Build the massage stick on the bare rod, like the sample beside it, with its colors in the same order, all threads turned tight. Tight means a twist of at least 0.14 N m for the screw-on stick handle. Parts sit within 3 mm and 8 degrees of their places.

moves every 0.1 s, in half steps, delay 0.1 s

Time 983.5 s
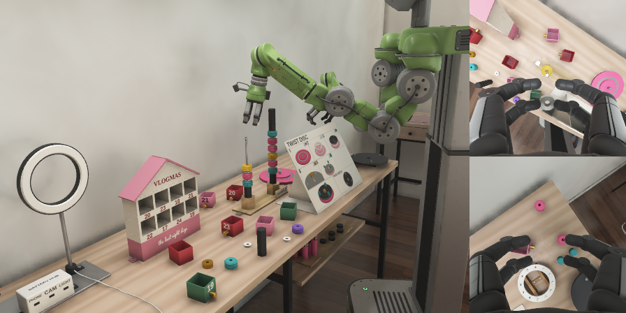C517 R607620787488593536595500533049t518468632i518533632m482532631r482467632e646602707 L513584623480598504516500599019t518518631i518483631m482482631r482518630e590560601

L501526498500500497500
L497512500
hold
hold
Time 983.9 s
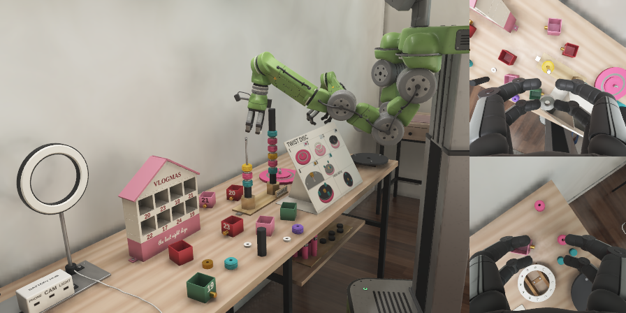C517 R606620787488593536595500533049t518468632i518533632m482532631r482467632e646602707 L514590622483598503516500599019t518518631i518483631m482482631r482518630e591563600

hold
hold
Lm500508497
L494498498
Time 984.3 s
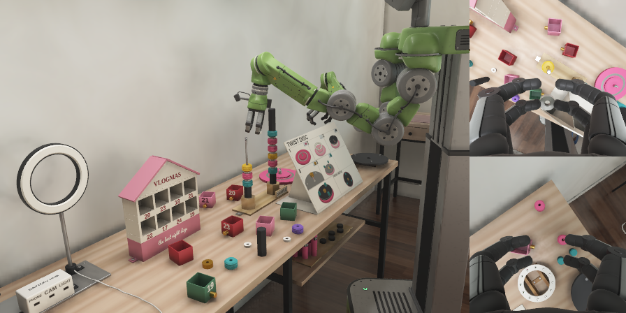C517 R607620787488593536595500533049t518468632i518533632m482532631r482467632e646602707 L514590622482598503516500599019t518518631i518483631m482482631r482518630e591563600

L480494499
L466494504r500492497
L459498506
L461504505m500508496
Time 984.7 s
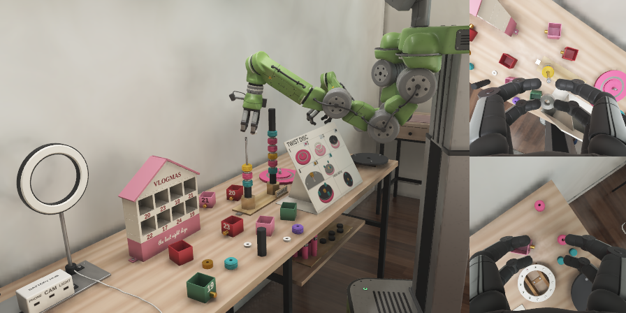C517 R607620787488593536595500533049t518468632i518533632m482532631r482467632e646602707 L509589623483598503516500599019t518518631i518483631m482482631r482517630e587561601

L471508505r500493497
L482508501
L493508499m500508495
L500510497
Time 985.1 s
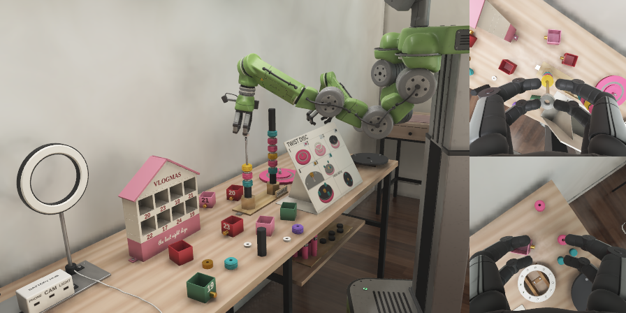C517 R606620787488593536595500533049t518468632i518533632m482532631r482467632e646602707 L502591624483598503516500599019t518518631i518483631m482482631r482517631e582560602

L501514498
L501514498
L501512498
L502510497
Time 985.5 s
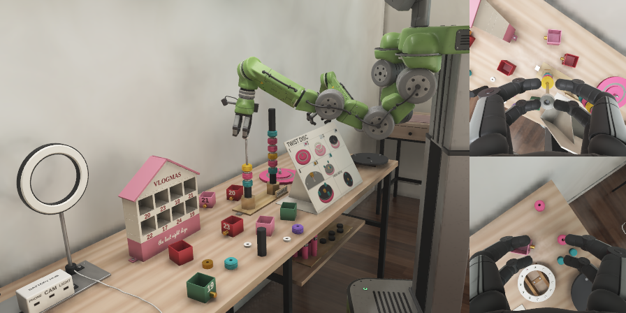C517 R607620787488593536595500533049t518468632i518533632m482532631r482467632e646602707 L502595624483598503516500599019t518518631i518483631m482482631r482517631e582563602

hold
hold
L502498497
Lr500494497
L502502497m500509495
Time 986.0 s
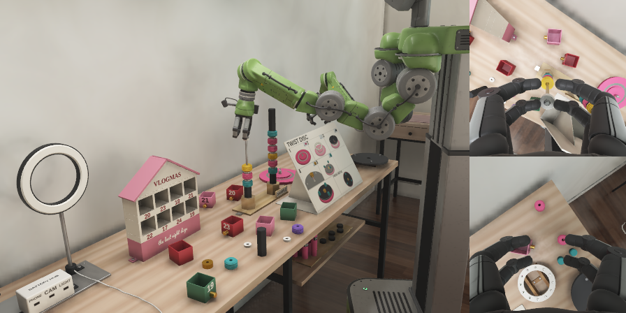C517 R607620787488593536595500533049t518468632i518533632m482532631r482467632e646602707 L502595624482598503516500599019t518518631i518483631m482482631r482517631e582564602

L502512497
L502520497501500506500
L502522497503500515500r500493497
L504522498504500521500
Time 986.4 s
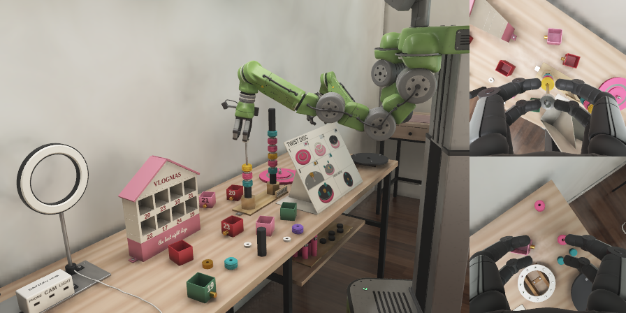C517 R606620787488593536595500533049t518468632i518533632m482532631r482467632e646602707 L502598624480598503516500599019t518518631i518483631m482483630r482518631e584569602

L507520498505500527500
L507520498506500531500
L507520498505500532500m500508496
L507520498504500531500
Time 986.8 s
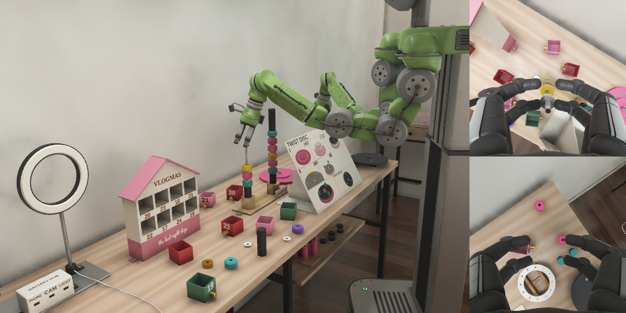C517 R607620787488593536595500533049t518468632i518533632m482532631r482467632e646602707 L502603624460591507516499599019t518518631i518483631m482483630r482518631e594585600

L505522497505500532500
L505526497505500532500
L505532497505500529500
L507538498504500524500
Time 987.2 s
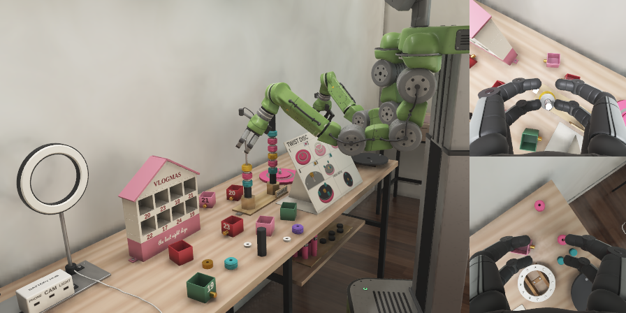C517 R607620787488593536595500533049t518468632i518533632m482532631r482467632e646602707 L503607624442581509516500599019t518518631i518483631m482483630r482518631e602596598

L504544498e529548492
L501542498e514530496
L501530498m500507497
L501514498r500492496
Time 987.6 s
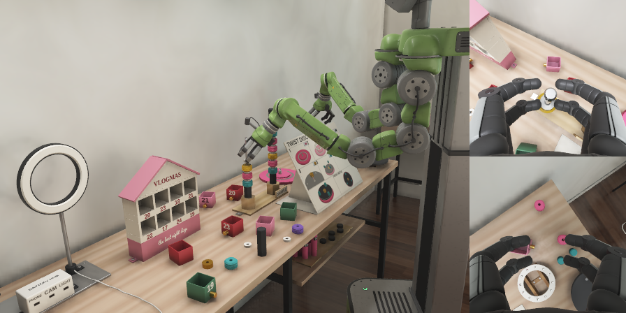C517 R607620787488593536595500533049t518468632i518533632m482532631r482467632e646602708 L503616624434574510515500599019t518518631i518483631m482483630r482518631e609606596

hold
L502502497
Lm500507497
hold
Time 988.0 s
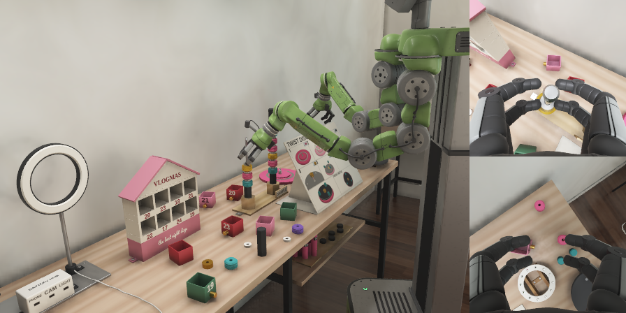C517 R607620787488593536595500533049t518468632i518533632m482532631r482467632e646602708 L503617624434574510516500599019t518518631i518483631m482483630r482518631e609606596

Lt500501500i500498500m500506498r500493497
R493508512503496502500 Lt500507500i500493500m500500498r500500497
R484522530506492505500 Lt500512501i500487500m500492499r500507498
R476542550511488506500 L501500498t500512501i500488500m500489499r500511498
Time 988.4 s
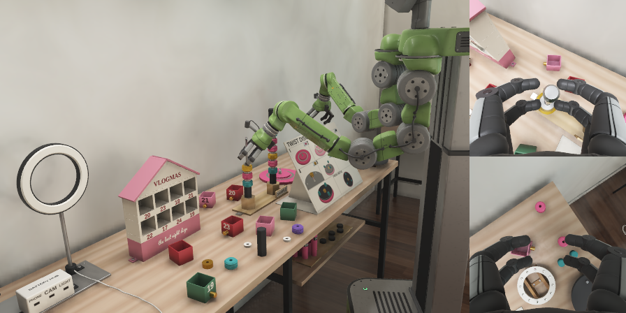C517 R605622791485592537594501535049t518468632i518533632m482532631r482467632e645604709 L503618624434575510516500599032t518524631i518477631m482481629r482519629e610606596

R469558565515484507500 Lt500507501m500488501r500511501
R459562577515484507500 L512486497500498500500r500508502
R448552589513486506500 L529472495503496500500m500496501
R445548589511490506500 L548458494507490495500t500500499
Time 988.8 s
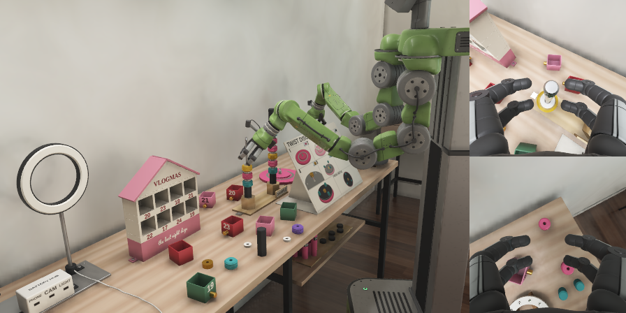C517 R597633805479588542590500544049t518468632i518533632m482532631r482467632e644608713 L505616624434575510515500599046t518531632i518469631m482470630r482530630e610606596

R448552581509494505500 L565450495513480487500
R460558560 L572454493519470482500
R475556539506498502500 L569468491523460477500
R488546516 L559486483524454473500
